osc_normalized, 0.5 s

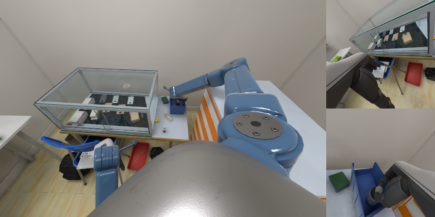R 653 -777 142, 21 -9 -97, -1 -100 8, 9, tips 22 45 176, 23 87 178, 9 64 89, -15 61 80, -31 60 72. L 507 -56 257, 0 0 -100, -100 0 0, 136, tips 21 15 175, 30 -148 177, 6 -149 178, -18 -150 173, -40 -147 146. Camera 115 -61 937, 51 -48 -71, -69 -72 0

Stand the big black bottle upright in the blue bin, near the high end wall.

[-0.001, 0.006, -0.048, 0.000, 0.000, 0.000, 1.00, 0.000, 0.000, 0.000, 0.000, 0.000, 0.000, 0.000, 0.000, 0.000, 0.000, 0.000, 0.000, 0.000, 0.000, 0.000, -0.002, 0.002, 0.001, 0.000, 0.000, 0.000, -1.00, 0.000, 0.000, 0.000, 0.000, 0.000, 0.000, 0.000, 0.000, 0.000, 0.000, 0.000, 0.000, 0.000, 0.000, 0.000]
